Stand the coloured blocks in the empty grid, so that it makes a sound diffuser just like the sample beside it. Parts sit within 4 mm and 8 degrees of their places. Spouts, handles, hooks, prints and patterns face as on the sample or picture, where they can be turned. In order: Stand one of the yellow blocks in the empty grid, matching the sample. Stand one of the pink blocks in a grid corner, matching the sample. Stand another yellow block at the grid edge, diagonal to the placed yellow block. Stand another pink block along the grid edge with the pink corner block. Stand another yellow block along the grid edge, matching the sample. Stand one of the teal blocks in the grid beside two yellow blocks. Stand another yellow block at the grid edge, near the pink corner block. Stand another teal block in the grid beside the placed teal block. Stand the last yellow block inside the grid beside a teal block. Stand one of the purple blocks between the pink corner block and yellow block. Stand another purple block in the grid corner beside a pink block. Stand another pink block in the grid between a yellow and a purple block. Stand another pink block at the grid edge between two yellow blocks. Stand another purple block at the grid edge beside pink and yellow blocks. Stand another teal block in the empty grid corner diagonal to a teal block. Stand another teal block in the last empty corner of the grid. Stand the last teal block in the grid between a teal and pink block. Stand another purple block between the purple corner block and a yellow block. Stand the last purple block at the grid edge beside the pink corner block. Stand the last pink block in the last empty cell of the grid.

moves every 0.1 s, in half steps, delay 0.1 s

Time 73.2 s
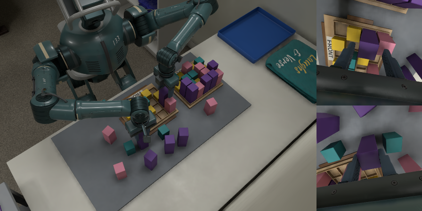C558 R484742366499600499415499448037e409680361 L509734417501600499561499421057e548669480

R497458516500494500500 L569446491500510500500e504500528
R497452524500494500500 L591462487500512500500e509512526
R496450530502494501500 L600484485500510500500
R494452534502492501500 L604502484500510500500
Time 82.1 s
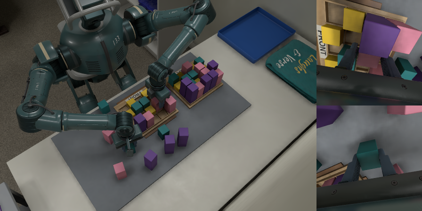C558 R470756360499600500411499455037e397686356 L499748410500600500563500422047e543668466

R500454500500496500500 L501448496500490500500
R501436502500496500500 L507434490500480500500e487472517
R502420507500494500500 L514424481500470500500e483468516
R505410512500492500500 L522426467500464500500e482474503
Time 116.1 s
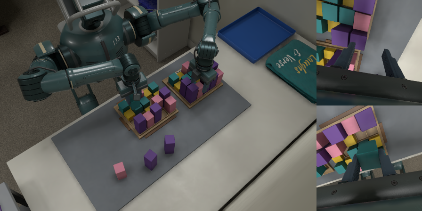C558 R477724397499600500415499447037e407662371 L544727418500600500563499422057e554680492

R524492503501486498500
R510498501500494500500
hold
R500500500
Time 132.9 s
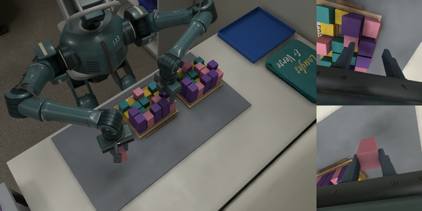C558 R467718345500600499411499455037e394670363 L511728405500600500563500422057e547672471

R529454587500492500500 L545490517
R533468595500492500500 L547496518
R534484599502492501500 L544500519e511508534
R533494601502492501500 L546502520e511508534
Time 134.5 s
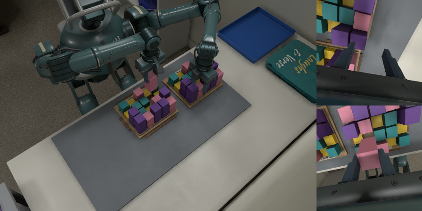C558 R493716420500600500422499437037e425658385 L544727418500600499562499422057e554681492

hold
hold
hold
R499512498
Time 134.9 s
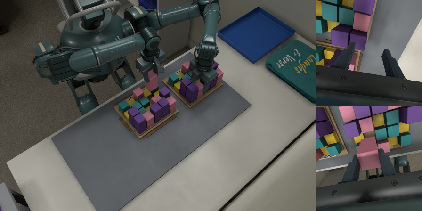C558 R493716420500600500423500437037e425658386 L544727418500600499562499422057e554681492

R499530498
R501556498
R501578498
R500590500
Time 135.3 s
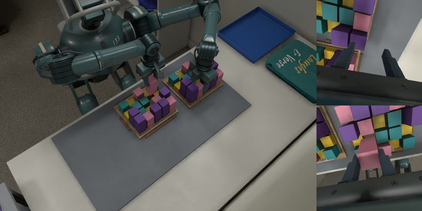C558 R492725420500600500423500437037e426660384 L544727418500600499563499422057e554681492

R500590500e521526493
R500570500
R500548500
R500532500
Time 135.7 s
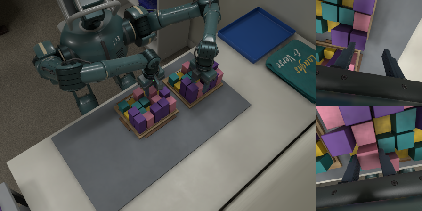C558 R492743420500600500423500437037e430667382 L544727418500600499562499422057e554681492

R500522500
R500516500
R500512500
R500506500
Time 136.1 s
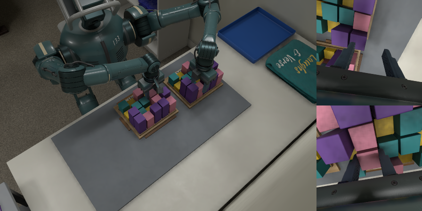C558 R492747420500600500423500437037e431669381 L544727418500600499562499422057e554681492

hold
hold
R500500500498500501520
hold
R500500500500500500500
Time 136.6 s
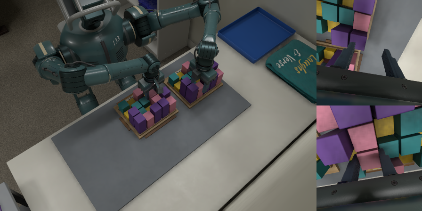C558 R492748420499600499423499437043e431668382 L544727418500600499562499422057e554681492

hold
R500500500
hold
R500494500
R498482499
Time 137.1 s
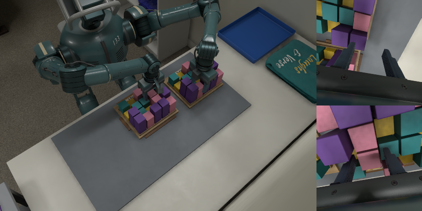C558 R492747420499600500423499437057e431669382 L544727418500600499563499422057e554681492

R493464494
R485442487
R470430475
R450430458e432466476
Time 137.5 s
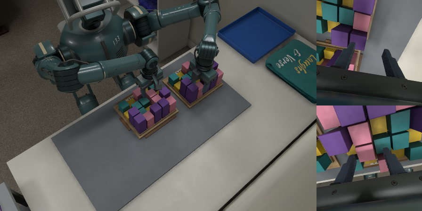C558 R490738418500600499423499437057e428665381 L544727418500600499562499422057e554681492

R434438448e415470469
R427450442e409482463
R429462442e412492466
R433468445e418498472
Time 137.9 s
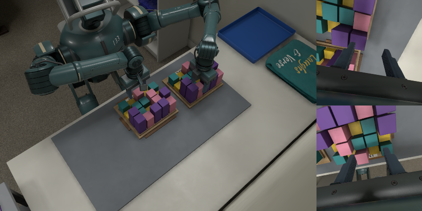C558 R474724404500600500423500437057e405659373 L544727418500600499562499422057e554681493

R447478460500500500500e437500482
R468486474
R484492485
R493496494
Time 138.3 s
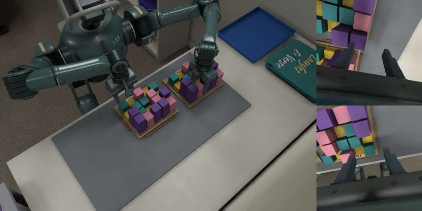C558 R466720398500600500423500437057e396660370 L544727418500600499562499422057e554681492

hold
hold
hold
hold
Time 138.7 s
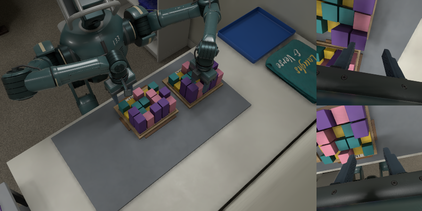C558 R465720397500600500423500437057e395660369 L544727418500600499563499422057e554681492

hold
hold
hold
hold
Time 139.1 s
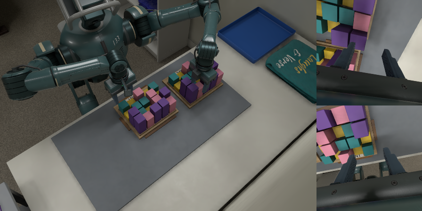C558 R465720397500600500423500437057e395660370 L544727418500600499562499422057e554681492

done
